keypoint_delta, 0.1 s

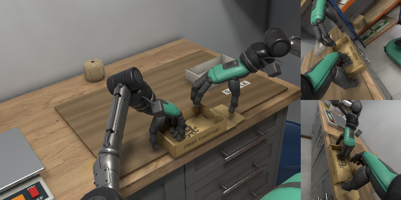R 127 495 740, -21 98 2, -97 -22 11, 79, tips 15 0 124, 21 92 126, 4 96 125, -12 94 122, -28 96 107. L -5 553 678, -7 100 -4, -83 -8 -55, 56, tips 15 -11 125, 21 -81 125, 4 -82 125, -12 -83 121, -27 -86 109. Base. Camera 583, -5 53 85, 100 9 0

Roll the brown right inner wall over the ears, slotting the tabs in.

R517502511477499501496493474t500505500i500494499m500494500r500495500l500495502 L500509501493498494501502498t500500500i500497501m500497501r500500500l500500500 B500500500
